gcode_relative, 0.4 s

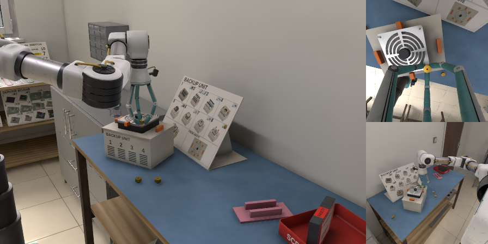R 521 -211 997, 0 0 -100, -23 -97 0, 16, tips 0 -14 199, 14 8 199, -12 7 199. Base. Camera -37 -1368 1463, 51 79 -35, 84 -54 1

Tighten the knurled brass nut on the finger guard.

G91 G1 X0.3 Y0.0 Z0.4 A0.1 B0.0 C37.9 S22.2
M100 (thumb) 0.0 -6.3 1.4
M100 (index) 8.9 4.6 1.9
M100 (middle) -7.5 4.1 2.0
